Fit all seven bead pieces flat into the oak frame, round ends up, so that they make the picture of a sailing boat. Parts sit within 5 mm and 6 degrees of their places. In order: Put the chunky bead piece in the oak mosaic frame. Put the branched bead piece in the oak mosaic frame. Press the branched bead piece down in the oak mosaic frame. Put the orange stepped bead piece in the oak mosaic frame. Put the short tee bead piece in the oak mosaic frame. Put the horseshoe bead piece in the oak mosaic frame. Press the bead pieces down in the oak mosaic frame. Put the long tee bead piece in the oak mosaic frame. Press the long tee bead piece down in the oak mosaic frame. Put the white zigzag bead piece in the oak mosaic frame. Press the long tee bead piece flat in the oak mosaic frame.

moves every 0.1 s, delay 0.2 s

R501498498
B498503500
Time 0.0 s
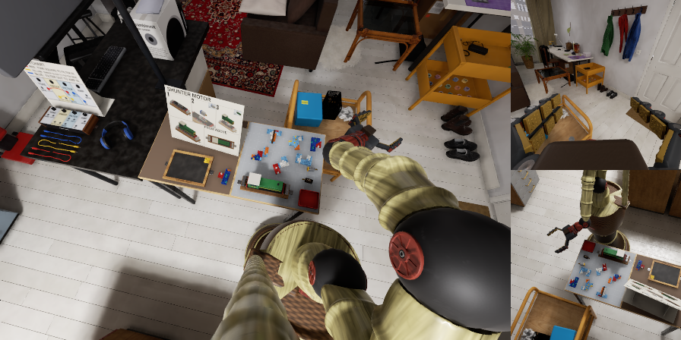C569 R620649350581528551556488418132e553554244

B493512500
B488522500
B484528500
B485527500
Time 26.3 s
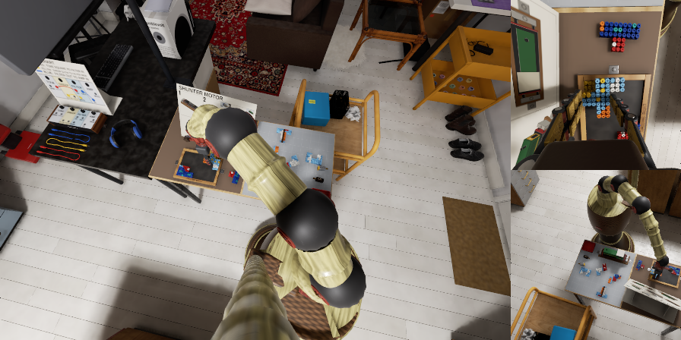C569 R444733358501600500482500402058e491588302

hold
hold
hold
hold
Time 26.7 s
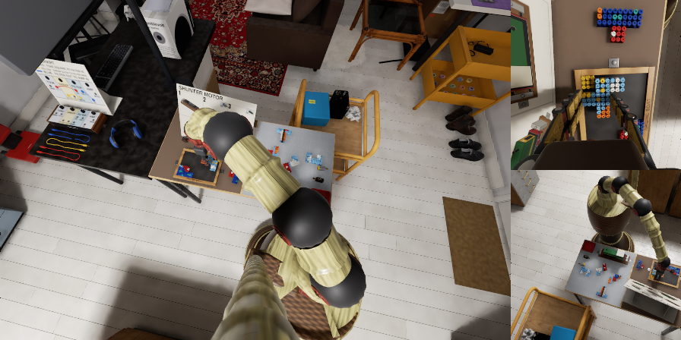C569 R441736359500600500480500402058e489591303

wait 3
R502499498
R503501498
R503502498
R502502498
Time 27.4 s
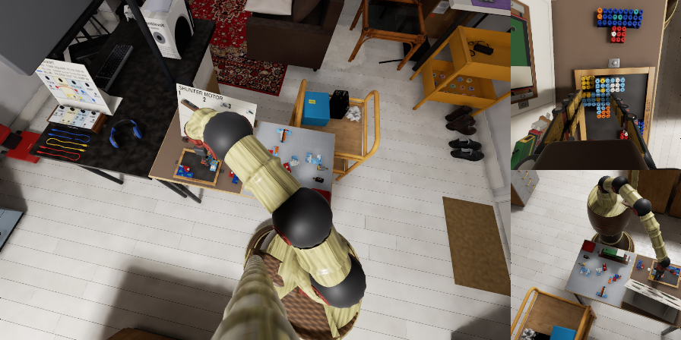C569 R441737359500600500480500402058e489591303

R501504498
R501506499
R501505499
R502502500
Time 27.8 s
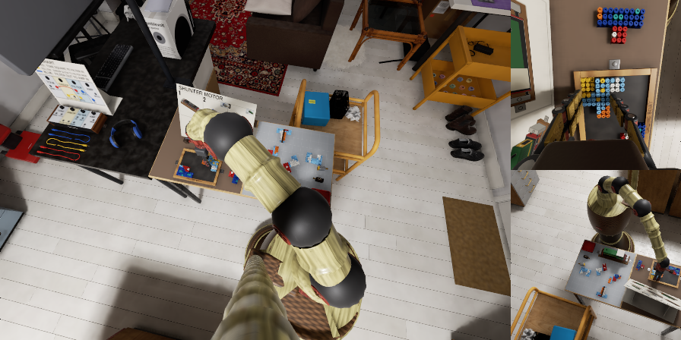C569 R442739358500600500480500402058e489593303

hold
hold
hold
R500498498500500500517
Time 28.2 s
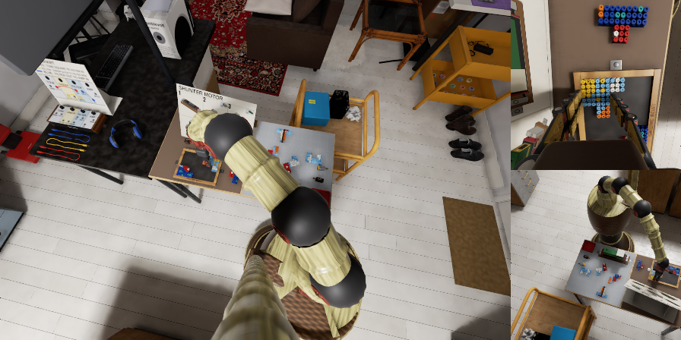C569 R442740359500600500480500402058e489594304

hold
hold
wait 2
R501498499
hold
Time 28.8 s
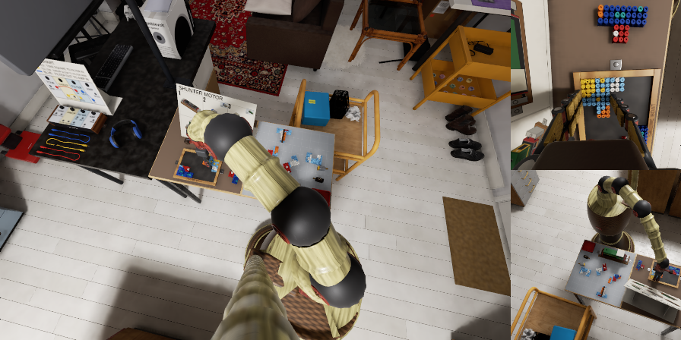C569 R442740359500600500480500402062e489594304

hold
R501497499
R505492499501498500500
R511486499501494500500
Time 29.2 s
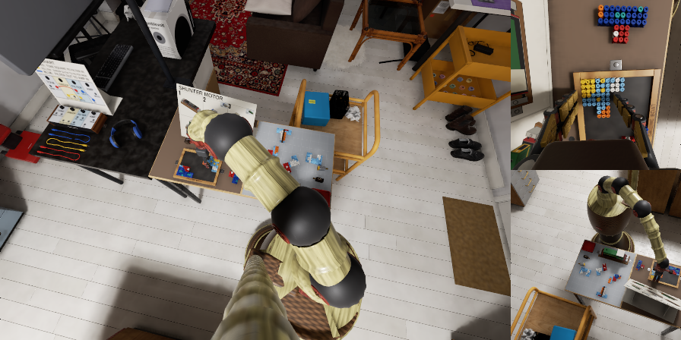C569 R442740359500600500480500402075e489594304

R520483499500483500500
R528486499500472500500
R534488500500463500500
R538490501500459500500
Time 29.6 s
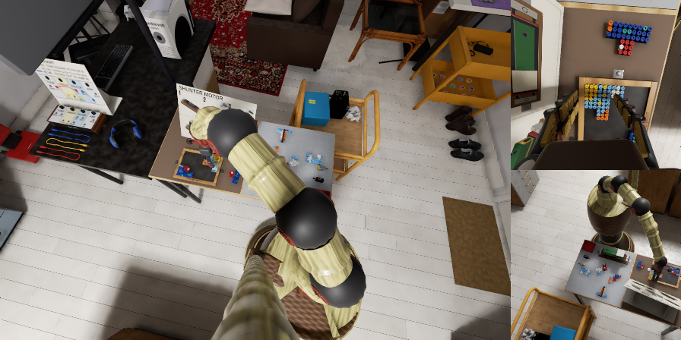C569 R448736359500600500496500400075e492590303

R540491500499457500500
R540493500499456500500
R540493500500456499500
R540494499500456499500
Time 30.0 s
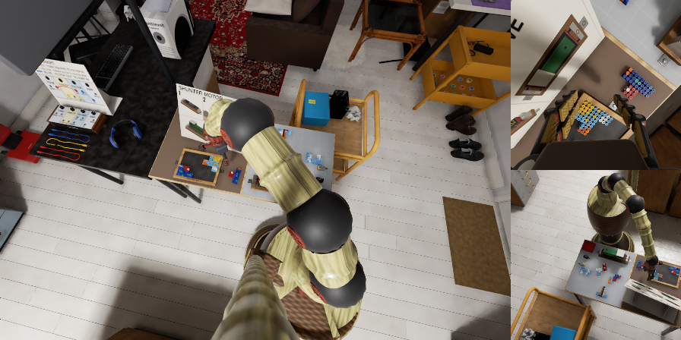C569 R462733359499600500551501414075e500583304

R540494500500456499500
R540494500500456500500
R540495500500456500500
R540495500500456500500
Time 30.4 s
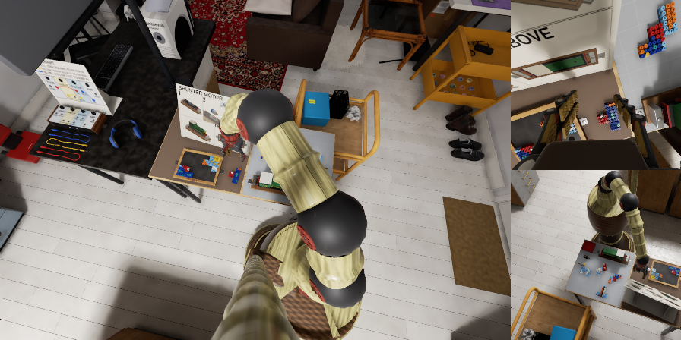C569 R478731360500600500591500459075e508578305

R540496501500456499500
R540497502501456499500
R539499505501456499500
R539501509500457500500
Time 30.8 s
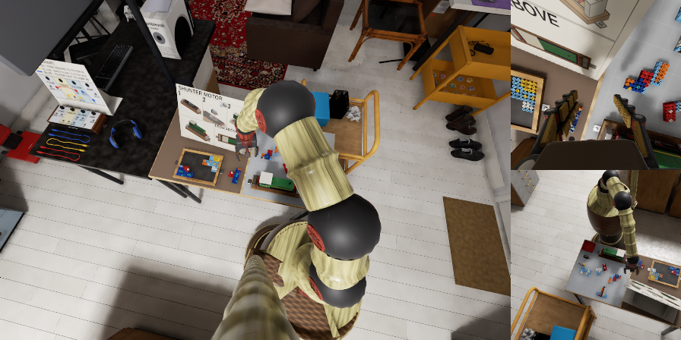C569 R492730360499600500599501512075e517574306

R538502512500457500500
R537503513500457499500
R533504511501460499500
R528505509501465500500
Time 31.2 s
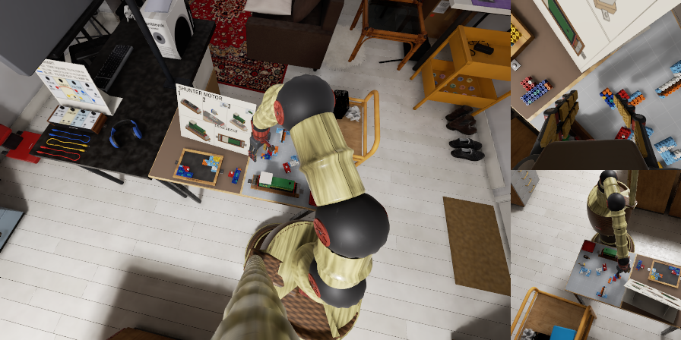C569 R509731365499600500569501573075e526574309

R522506507501472500500
R516506505500479499500
R509505503500486499500
R505504501501491500500
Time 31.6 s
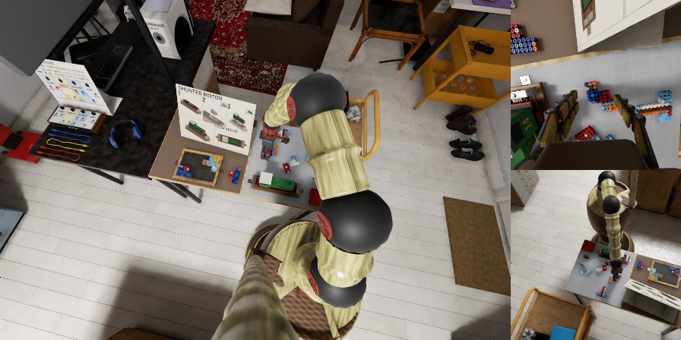C569 R520734369499600500529500596075e533576313

R502502499501496500500
hold
hold
R501498499500500500500
